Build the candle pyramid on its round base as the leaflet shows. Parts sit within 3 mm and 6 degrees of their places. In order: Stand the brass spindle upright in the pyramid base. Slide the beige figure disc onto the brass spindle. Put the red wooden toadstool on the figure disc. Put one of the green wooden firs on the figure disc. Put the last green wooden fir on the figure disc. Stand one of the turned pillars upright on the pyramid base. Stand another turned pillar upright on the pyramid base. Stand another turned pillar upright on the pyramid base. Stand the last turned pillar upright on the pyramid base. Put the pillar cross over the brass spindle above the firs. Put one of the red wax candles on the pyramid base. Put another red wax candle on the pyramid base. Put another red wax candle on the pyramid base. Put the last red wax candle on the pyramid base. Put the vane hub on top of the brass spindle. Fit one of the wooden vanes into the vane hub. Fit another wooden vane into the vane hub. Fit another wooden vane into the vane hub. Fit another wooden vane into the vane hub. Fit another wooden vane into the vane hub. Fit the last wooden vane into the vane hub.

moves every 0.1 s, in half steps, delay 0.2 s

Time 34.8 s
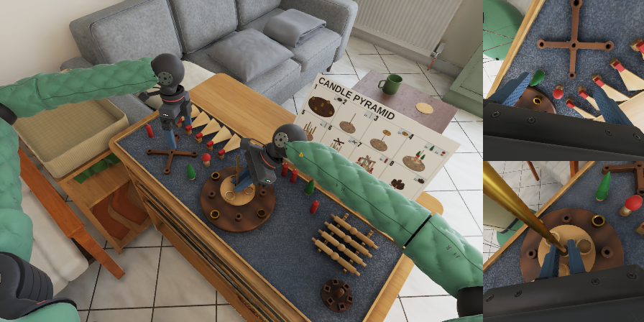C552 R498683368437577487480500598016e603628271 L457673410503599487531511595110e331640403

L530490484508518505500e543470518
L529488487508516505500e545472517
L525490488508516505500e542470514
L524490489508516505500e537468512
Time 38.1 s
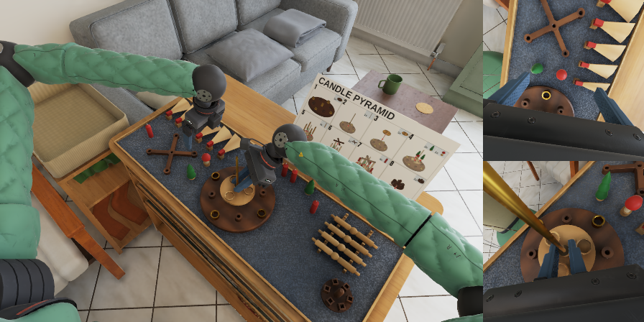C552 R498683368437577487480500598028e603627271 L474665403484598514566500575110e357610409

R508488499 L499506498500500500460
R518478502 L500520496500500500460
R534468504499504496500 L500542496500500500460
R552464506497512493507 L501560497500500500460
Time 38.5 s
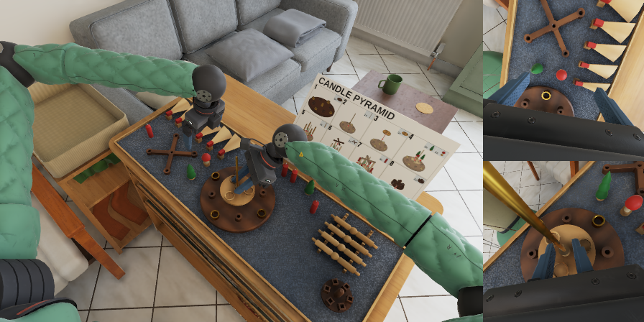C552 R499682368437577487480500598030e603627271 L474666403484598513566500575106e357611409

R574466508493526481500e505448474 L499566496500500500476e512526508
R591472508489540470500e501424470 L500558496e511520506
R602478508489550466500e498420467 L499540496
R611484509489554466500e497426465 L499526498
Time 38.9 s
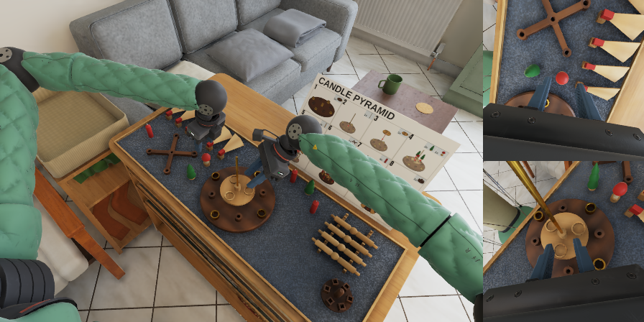C552 R512675371444582492494506600037e605615264 L474680403484598513566501575042e358616411

R612490508492556467500e495436470 L499510498
R613496510496556467500e494444472 L501502497
R604502509500554472500e491452478
R593508507501548476500
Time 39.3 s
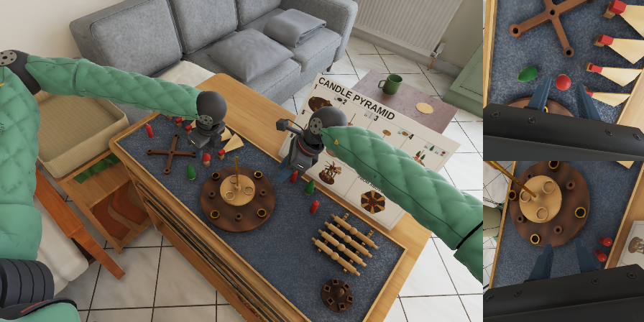C552 R536673373465594504536509593037e604599254 L474685403484598513566500575042e358617411

R568518504502534482500
R546524502502520489500
R523526500
R508522499
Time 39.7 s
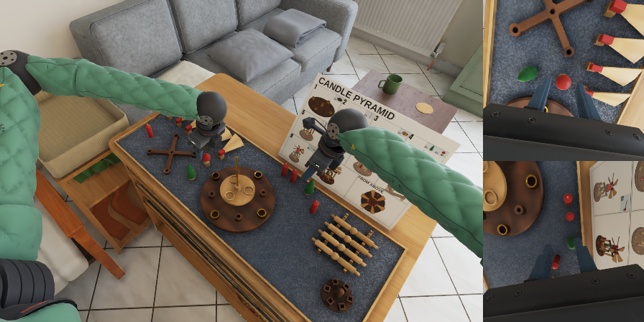C552 R553675375481597512562502578037e604593251 L474685403484598513566500575042e358617411

R499514498500500500500
R499504496
hold
hold
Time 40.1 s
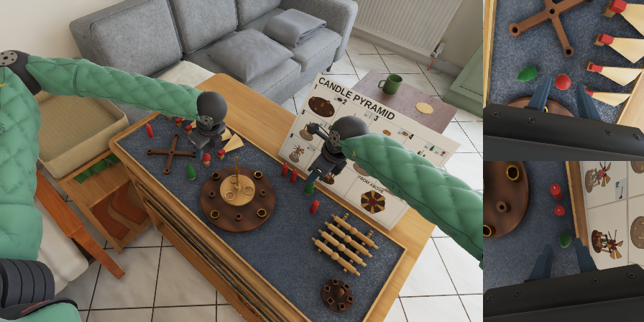C552 R556680375484598513565500576037e604595251 L474685403484598513566500575042e358617411

L499504498
L500514500
L502524499
L501528497
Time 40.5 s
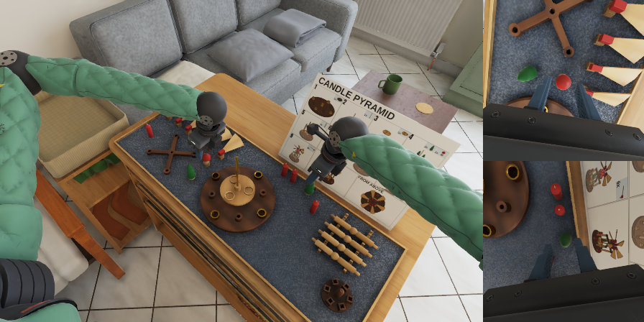C552 R556680375484598513565500576037e604595251 L474686403484598513566500575042e358618411

L499522498
L499514498
L501508497
L501504497502502499460
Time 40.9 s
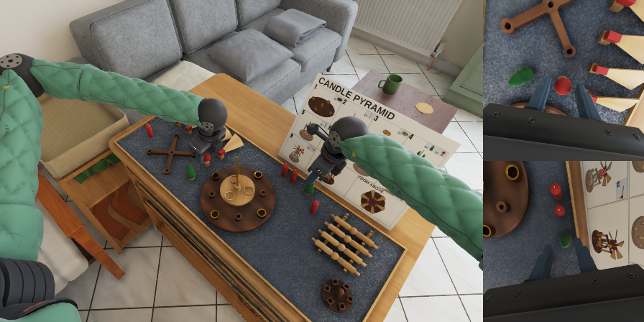C552 R556680375484598513565500576037e604595251 L474692403484598513566500575042e358621412

L501498497502502499460
L499496498500500500464
hold
L499494498
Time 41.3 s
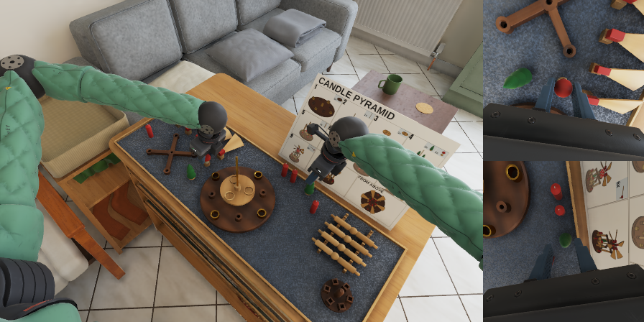C552 R556680375484598513565500576037e604595251 L474694403485598514566500575028e358621412

L500482496
L500466494500502500500
L492442484500510500500e494480496
L480420471500522500500e481472490
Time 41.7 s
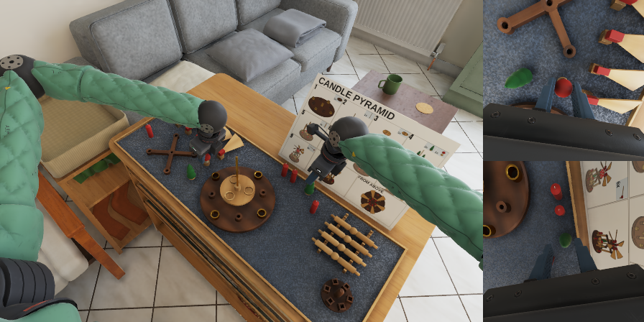C552 R556680375484598513565500576037e604595251 L474692403485598514566500575028e358621412

L470408449497536499500e471474486
L464412428496546500500e462480485
L471426415497550499500e476482488
L483438406499552498500e495478491
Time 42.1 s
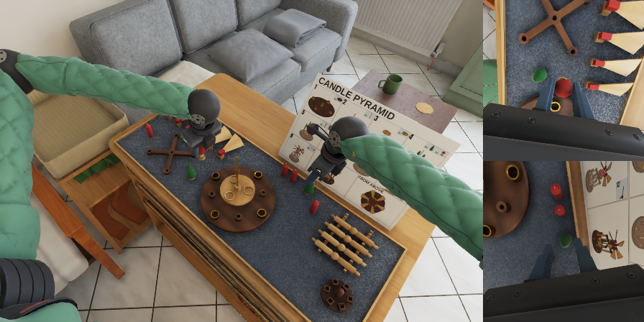C552 R556680375484598513565500576037e604595251 L469675395488598515580500560028e350614408

L508458405498548501500
L535476407498544501500
L565490419501546502500
L586500435502548499500e611476522
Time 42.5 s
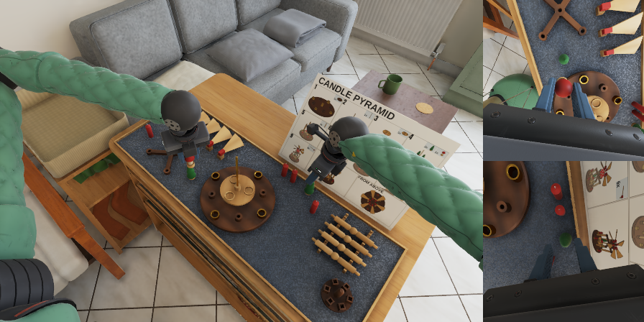C552 R556680375484598514565500576037e604595251 L468664376495598518596500527028e354608408

L598510454502546499500e615486520
L592520473502542499500e603500516
L568536489502532499500e576516514
L544544496502518499500e549520511
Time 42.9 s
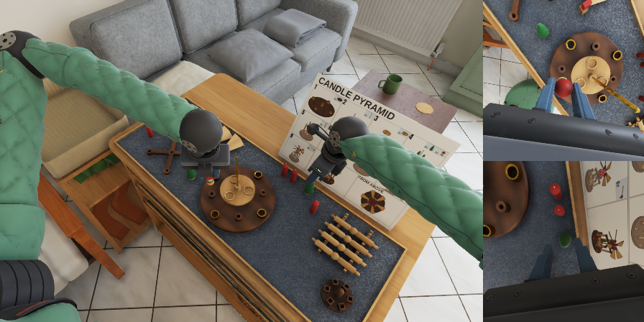C552 R556680375484598513565500576037e604595251 L486665364501598520600500493028e377604412

L518540497501508497500e526522507
L506526498e513522506
L499512498
hold
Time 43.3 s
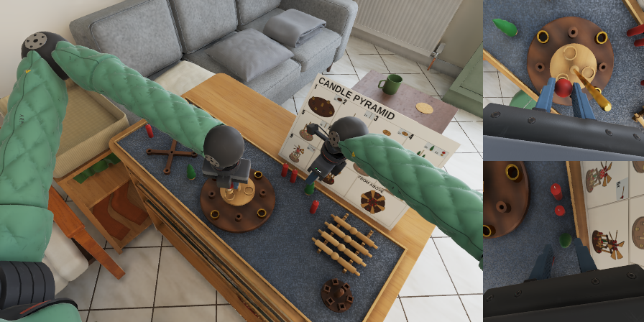C552 R556680375484598513565500576037e604595251 L494674363504598520598500480028e383607413

hold
L501498497
L501502497
L500506496498500501500
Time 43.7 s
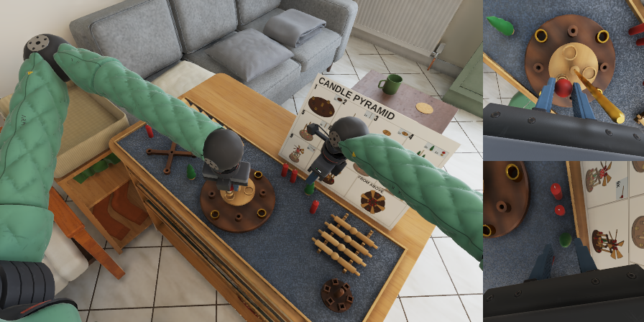C552 R556680375484598513565500576037e604595251 L494675363505598520598500480028e383608413

L499508496
L499508498
L499510498
L501508497
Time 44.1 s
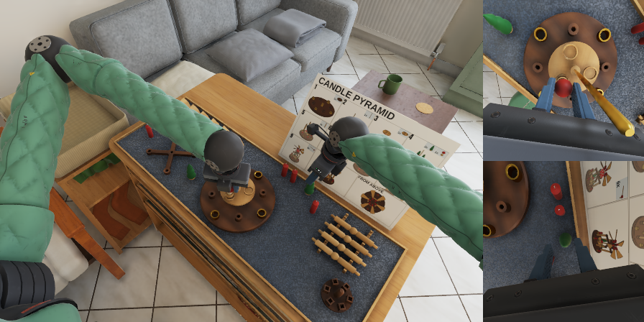C552 R556680375484598513565500576037e604595251 L494677363504598519598500480028e383609414

L501504497
hold
L499498498
hold
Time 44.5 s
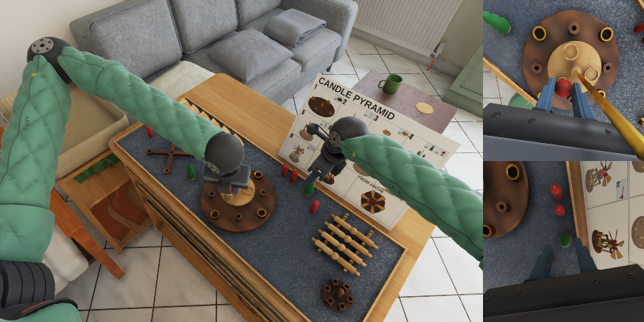C552 R556680375484598513565500576037e604595251 L495679363504598519598500480028e384610414

hold
hold
L501498497500500500514
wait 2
L499496498
R499504498 L499488496
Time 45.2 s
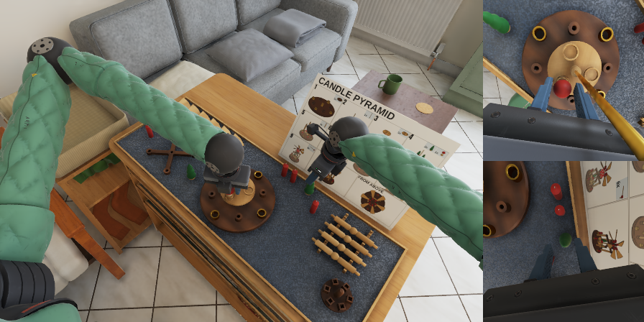C552 R556680375484598513565500576037e604595251 L495679363504598519598500480042e384610414

R501520497 L499476492
R501536497e502522516 L495462487
R501548497502502499500 L487452483498498501500
R499546498 L469458480490494497495
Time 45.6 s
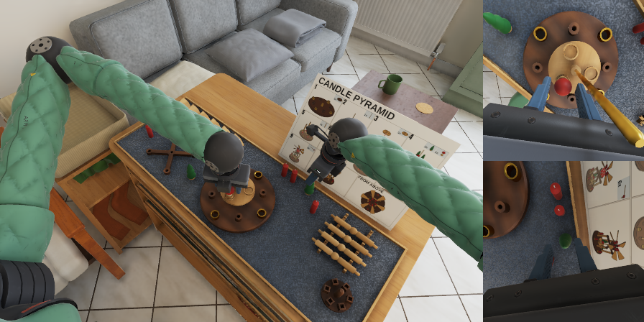C552 R556684375484598513565500576037e604596252 L494676363504598519598500480042e383608413

R499536498500500500500 L445478474483486496500e437512497
R499522498 L419500480476480494500e401532493
R499510498 L399514489470476494500e364554486
R499502498500500500463 L397514512466474494500
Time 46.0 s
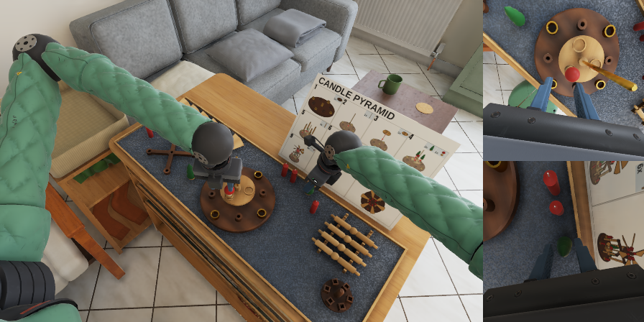C552 R556693375484598514566500575037e605600254 L485670358505599511599496488037e368609412

R499500498 L407506538464472497500
R501498497 L430496563465472498500
L457488583466474500500
L484490592467476502500e454528481
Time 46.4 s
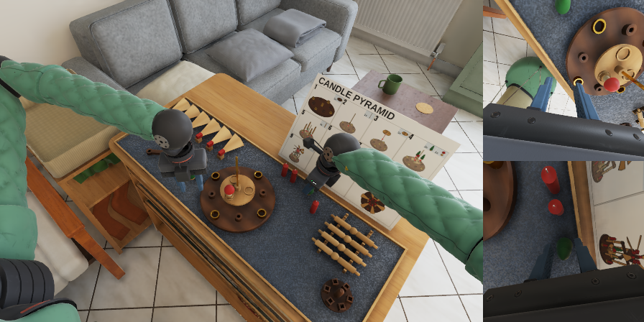C552 R556694375484598514566500575024e605600254 L465672363510599488599491509037e336623404

L504498588470478505500e490514497
R501492497 L514512574474482506500e509512507
R499482498 L512532547484488502500
R490466497 L507538523492494501500
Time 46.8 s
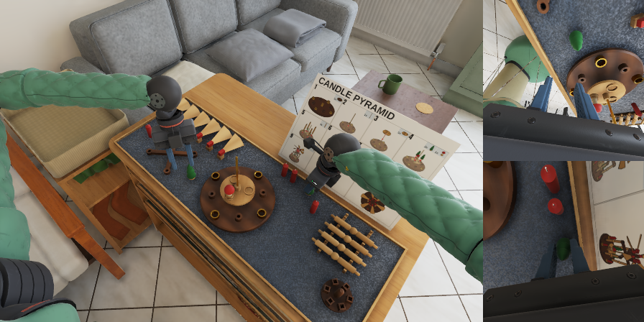C552 R556694375484598514566500575023e605601253 L462671381512594468596497526037e330627401

R478454493 L502532506
R457446489 L501518497
R430446486e479468519 L500506496
R411448485e473462525
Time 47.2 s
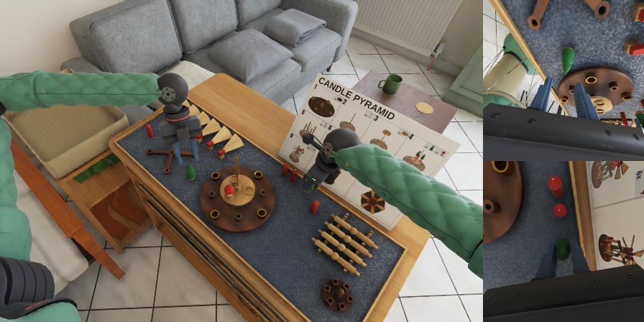C552 R553687374484598514566500575023e604596253 L463679388512591461595501532037e330631402

R399450483e471464530
R397454482e470466533
R395460483e467468536
R404470484e469474536
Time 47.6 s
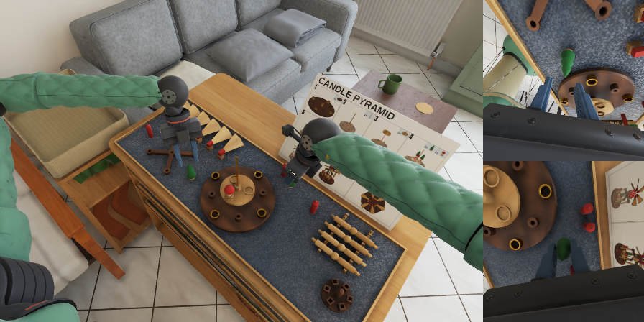C552 R533676371485598514566500575023e598586257 L463680388513591461595500532037e330630402

R412482483e471482537
R430492486e477490535
R451506489
R474514493
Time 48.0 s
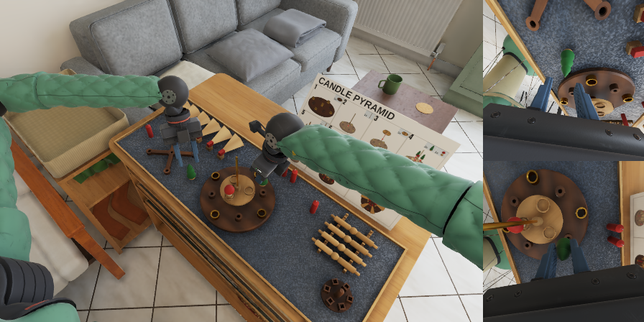C552 R513671368485598514566500575023e591579263 L463680388513591461595500532037e331630402

R490518495
R497514497
hold
hold
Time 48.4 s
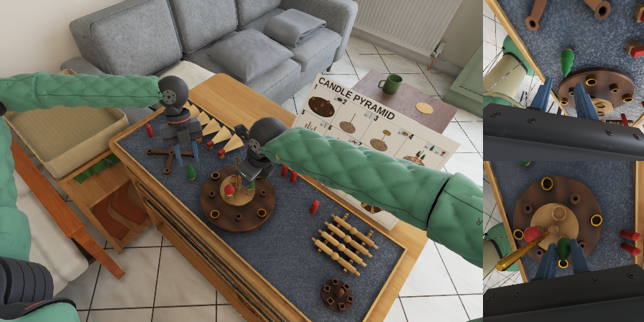C552 R508675367484598514566500575023e590580265 L463680388513591461595500532037e331630402

hold
R501500497
R500504496
R500508496
